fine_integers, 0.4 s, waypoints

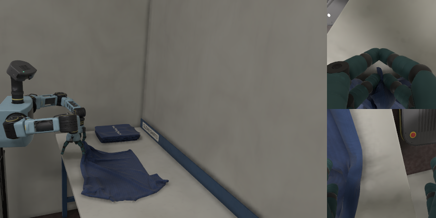R 363 9 924, 1 4 -100, -99 13 0, 112, tips 18 -66 131, 19 66 131, -19 66 131, -19 -67 131. L 401 160 920, -1 0 -100, 64 77 0, 0, tips 19 2 131, 19 -7 132, -19 -8 133, -19 8 133. Base. Camera 368 -1792 1750, 30 92 -27, 96 -28 9
36262,946,92413,-20539,23347,335,11170,1843,-6608,13079,1857,6649,13138,-1857,6602,13122,-1857,-6660,13137,40098,15984,92018,-10739,-29464,8,0,1864,192,13148,1857,-717,13241,-1857,-775,13255,-1857,796,13274,0,0,0

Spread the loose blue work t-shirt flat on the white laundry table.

37149,759,91749,-18702,22294,2529,11170,1845,-6614,13074,1857,6639,13145,-1857,6532,13097,-1857,-6650,13144,40091,15922,92037,-10741,-29464,1,30,1864,-2496,11326,1857,3264,10153,-1857,3284,10166,-1857,-3278,10179,10,2,2
